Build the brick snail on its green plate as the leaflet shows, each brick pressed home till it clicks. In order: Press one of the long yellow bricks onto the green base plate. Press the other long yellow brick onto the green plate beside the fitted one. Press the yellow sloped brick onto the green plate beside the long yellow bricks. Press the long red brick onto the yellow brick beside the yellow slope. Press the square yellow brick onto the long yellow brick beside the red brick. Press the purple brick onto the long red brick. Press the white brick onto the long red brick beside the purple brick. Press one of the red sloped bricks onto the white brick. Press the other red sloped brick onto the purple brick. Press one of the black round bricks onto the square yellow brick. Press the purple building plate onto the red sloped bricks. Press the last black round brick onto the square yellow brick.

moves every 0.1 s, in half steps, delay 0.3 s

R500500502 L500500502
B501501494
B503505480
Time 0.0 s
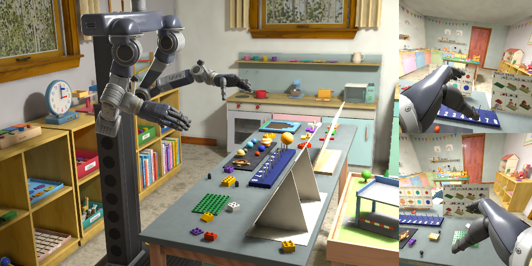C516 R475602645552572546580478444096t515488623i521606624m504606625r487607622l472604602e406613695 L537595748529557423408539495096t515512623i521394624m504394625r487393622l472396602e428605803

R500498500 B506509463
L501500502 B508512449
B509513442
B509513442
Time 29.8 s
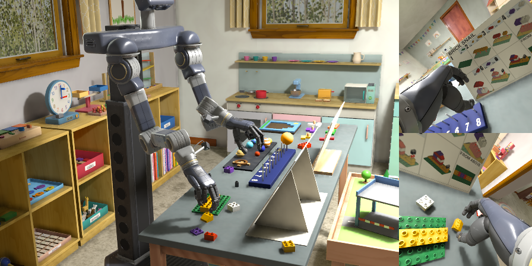C516 R501664609503600502566500425044t515518624i524576625m506577625r490540566l478539559e449631695 L546634670536592482415540534046t515484624i524423626m506423625r490459566l479461560e510628762

R500524502500500498500t500503500i501497500m500497500
R500516502t500510501i501490501m500494500
R500508502
Rt500504500i500495500m500495500
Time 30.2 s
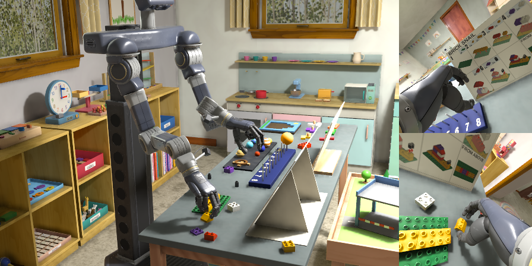C516 R502670609504600503566500425042t515518624i523575625m506575626r490540566l479539560e449631695 L546634670536592482415540534046t515484624i524423626m506423625r490459566l479461560e510628762

Ri499496499
Rt501512497i499491498m500495498r500500499l500500499
Rt502523493i498488496m500492496r500500497l500500497
Rt503528491i498486496m500490496l501500497
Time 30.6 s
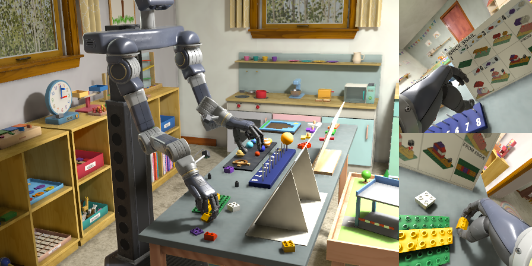C516 R502672609505600503566499425029t515525625i524569626m506569626r490540566l479539560e448631695 L546634670536592482415540534046t515484624i524423626m506423625r490459566l479461560e510628762

Rt503526492r500500497
Rt503525492r500500497l501501498
Rt503524492l500500498
Rt503523493i498487496m499491497r500500497l500500498
Rt502521493m499492497r500500497l500500498
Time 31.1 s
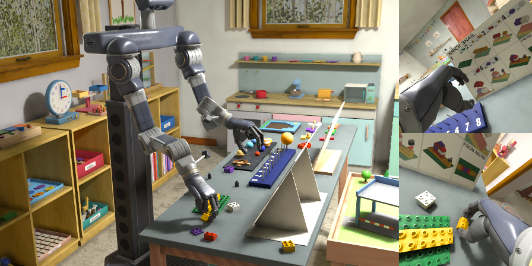C516 R502672609504600503566500425026t515527624i524567626m506568625r490540563l479539557e448631695 L546634670536592482415540534046t515484624i524423626m506423625r490459566l479461560e510628762

Rt502521494i499488497l500501498
Rt502520494r500501497l500501498
Rl500501498 Lt500502500i500498500m500498500
R498490501500502500500t502519494m500493498 L504498507500502500500
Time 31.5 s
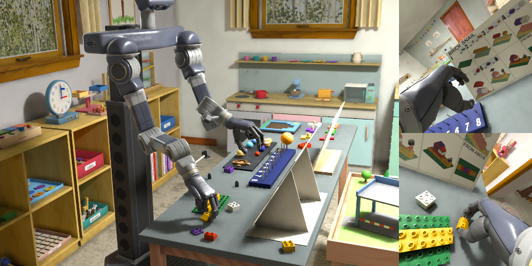C516 R502672609504600503566500425026t515527624i524567626m506568625r490540559l479540554e448631695 L546634670536592482415540534046t515484624i524423626m506423625r490459566l479461560e510628762

R496478501498504500500i498489497r499501499l500501499 L511498513498506501500i500498500
R492470500497510497500t502519495 L523502522495512503500
R485466501495516497500r499502499 L533502533495518503500
R478468499493524496500 L539502536495518503500
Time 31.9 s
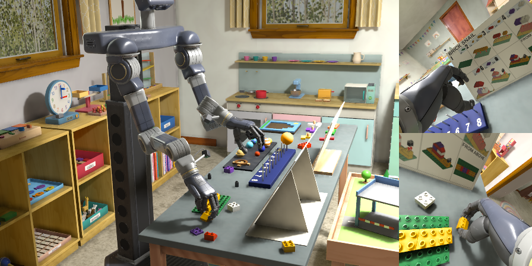C516 R502671609504600503565500424026t515527624i524567626m506568625r491541557l478541552e448631695 L546634671536592482415540535049t515485624i524422626m506421625r490459566l479461560e510628763

R474472496493530494500t503519494e483504519 L537502534495518505500
R472476495491534494500e481504520 L530500530495516503500
R472480495491534496500 L523498522496512501500
R470482495490534498500 L517500516496508501500
